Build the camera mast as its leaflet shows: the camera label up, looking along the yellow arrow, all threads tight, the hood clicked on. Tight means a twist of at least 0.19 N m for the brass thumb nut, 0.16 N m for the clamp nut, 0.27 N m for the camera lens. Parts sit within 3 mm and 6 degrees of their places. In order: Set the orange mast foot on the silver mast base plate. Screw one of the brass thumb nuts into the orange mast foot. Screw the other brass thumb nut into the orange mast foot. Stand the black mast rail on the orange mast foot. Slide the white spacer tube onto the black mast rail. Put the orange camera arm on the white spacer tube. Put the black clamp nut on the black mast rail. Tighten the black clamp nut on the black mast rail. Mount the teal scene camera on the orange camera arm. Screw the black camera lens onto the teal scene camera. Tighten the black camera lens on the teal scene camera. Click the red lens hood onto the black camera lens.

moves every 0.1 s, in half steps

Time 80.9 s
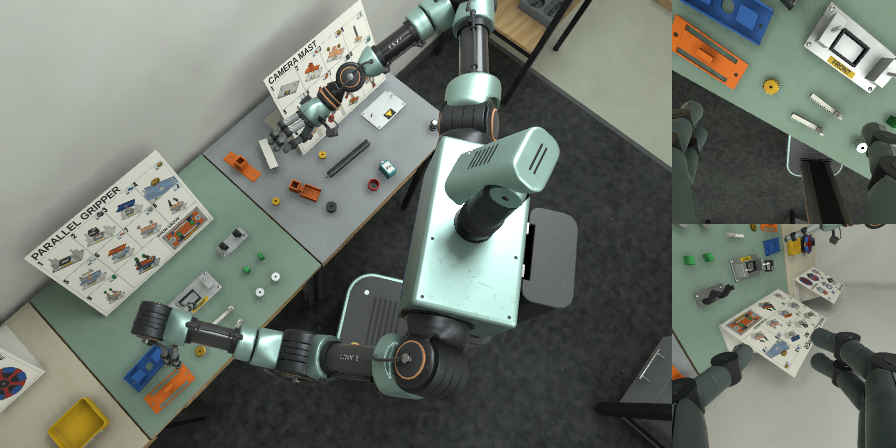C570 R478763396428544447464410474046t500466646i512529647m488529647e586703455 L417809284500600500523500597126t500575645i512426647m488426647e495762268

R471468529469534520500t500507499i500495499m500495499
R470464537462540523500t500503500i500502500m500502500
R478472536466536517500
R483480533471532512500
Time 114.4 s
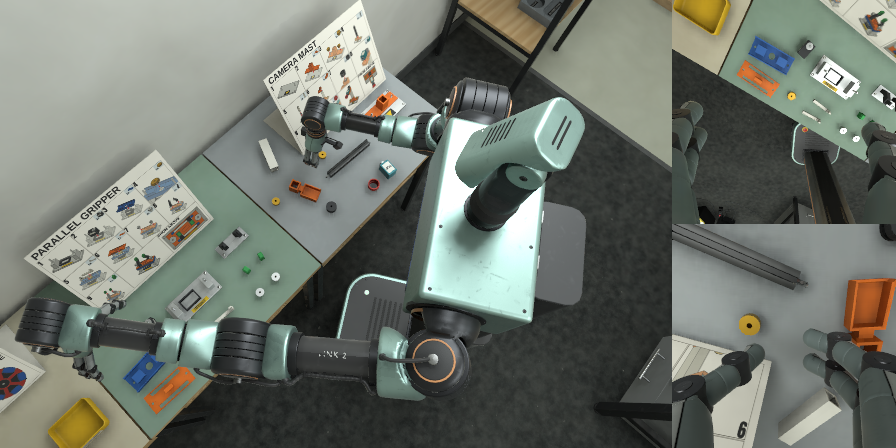C570 R497835424500600500464499407031t500475645i512524647m488524647e573765402 L394754275500600500523500597126t500575645i512426647m488426647e473708267

R428500424500486500500
R428502424500486500500
R430502426500486500500
R428500424502486500500
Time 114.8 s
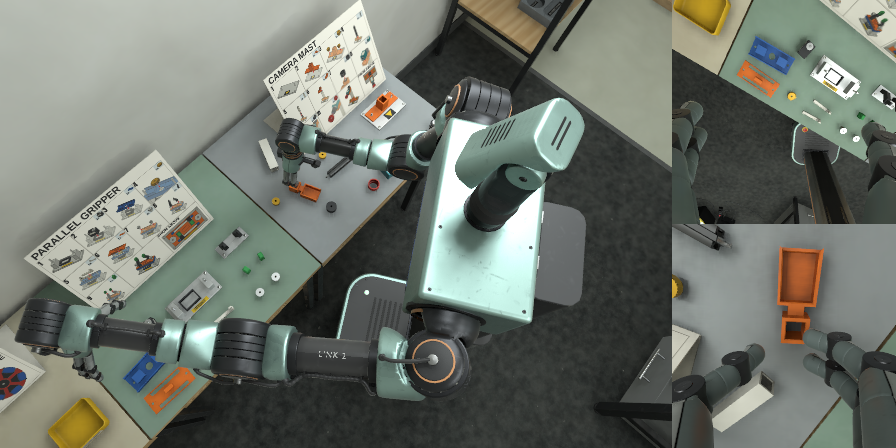C570 R481836408500600499475499403031t500475645i512524647m488524647e557766388 L394754275500600500523500597126t500575645i512426647m488426647e473708267

R430502426502488500500
R447508442500490500500
R462514459500492500500
R482516480500496502500
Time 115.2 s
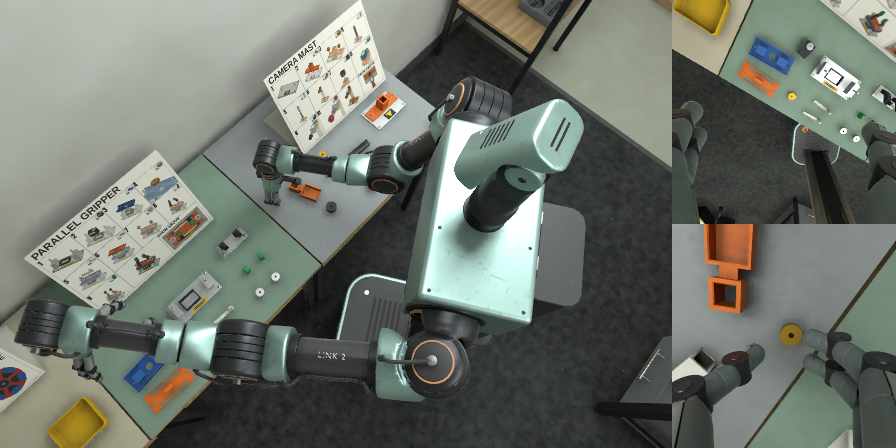C570 R468838394501600500483500401031t500475645i512524647m488524647e544762379 L394754275500600500523500597126t500575645i512426647m488426647e473708267

R497514495
hold
hold
hold
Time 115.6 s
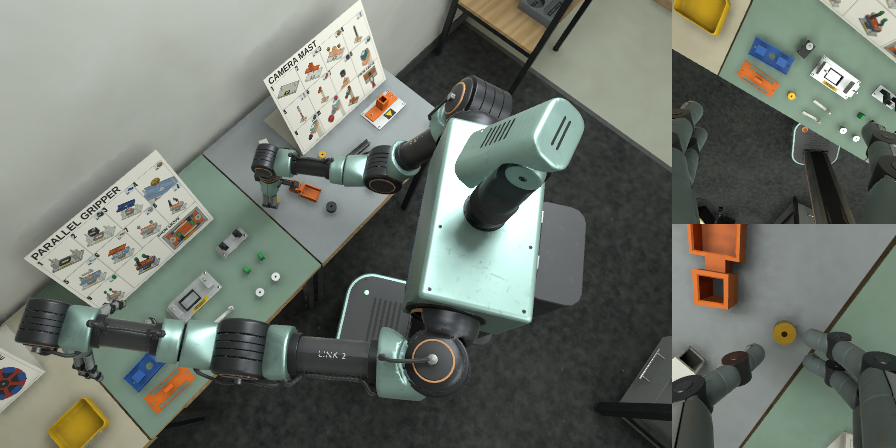C570 R467840393500600500483500401031t500475645i512524647m488524647e543762379 L394754275500600500523500597126t500575645i512426647m488426647e473708267

hold
hold
hold
R504500501
